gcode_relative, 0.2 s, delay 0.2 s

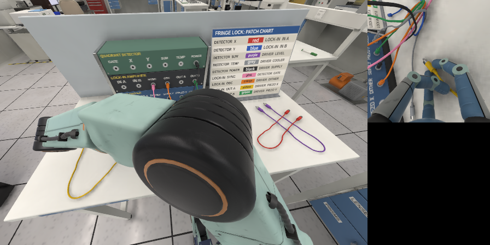R 379 285 878, 29 -71 -65, -24 60 -76, 25, tips 0 29 108, 14 8 147, -14 8 146. Base. Head -9 49. Camera 95 197 1276, 65 -10 -75, -15 -99 0

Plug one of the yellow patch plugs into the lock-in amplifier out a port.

G91 G1 X0.0 Y0.0 Z0.0 A0.0 B0.0 C0.0 S3.6
M100 (index) 1.0 2.3 1.6
M100 (middle) -1.1 2.3 2.8
